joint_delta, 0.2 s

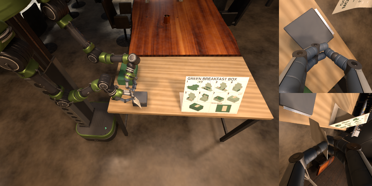R joints -7 0 120 -9 -104 -17, 573 -172 1026, 80 15 -59, 51 35 78, 0, tips 0 -4 142, 12 7 147, -12 6 147. L joints -15 20 82 58 -105 69, 551 -49 957, 12 -40 -91, -69 -69 21, 0, tips 0 5 144, 12 -3 146, -12 -5 146. Torso joints 709. Base. Camera 718 -664 1817, -10 56 -82, 99 8 -7

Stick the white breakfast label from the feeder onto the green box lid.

R422457526453512679500t500511495i500477486m500478487 Lt500499500i500502499m500500500 B500500500
